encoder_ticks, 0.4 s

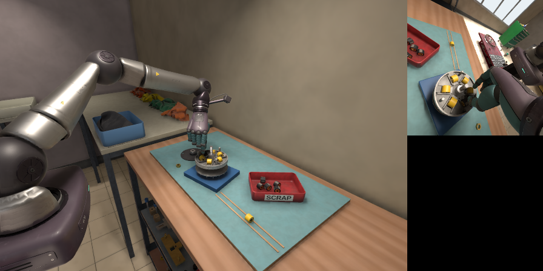R joints -52 65 -50 60 19 97 132, 543 194 136, 0 -1 -100, -52 -85 0, 11, tips 15 28 124, 15 66 126, 6 43 74, -10 40 66, -22 40 59. Torso joints 645. Base. Camera 273 -457 502, 35 84 -41, 92 -40 -3
1455,2791,1478,2729,2259,3155,3551,11,15,28,124,15,66,126,6,43,74,-10,40,66,-22,40,59,645,0,0,2048

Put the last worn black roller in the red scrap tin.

1532,2830,1492,2611,2358,3283,3739,11,15,28,124,15,66,126,6,44,74,-10,40,66,-22,40,59,645,0,0,2048
